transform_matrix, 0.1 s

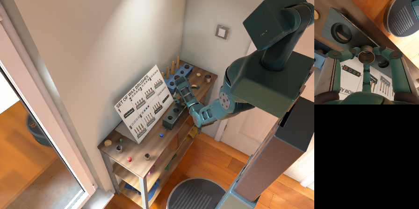R 447 -289 94, 0 0 -100, -25 97 0, 35, tips 0 -26 152, 22 13 152, -22 13 152. Base. Camera -23 588 1233, 39 -51 -77, -79 -62 1
matrix: -0.968 -0.251 0.001 0.447 -0.251 0.968 -0.004 -0.289 0.000 -0.004 -1.000 0.094; gripper: 0.035; thumb: 0.000 -0.026 0.152; index: 0.022 0.013 0.152; middle: -0.022 0.013 0.152
base: 0.000 0.000 0.000

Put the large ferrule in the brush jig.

matrix: -0.968 -0.250 -0.001 0.447 -0.250 0.968 -0.002 -0.289 0.001 -0.002 -1.000 0.093; gripper: 0.038; thumb: 0.000 -0.028 0.152; index: 0.024 0.014 0.152; middle: -0.024 0.014 0.152
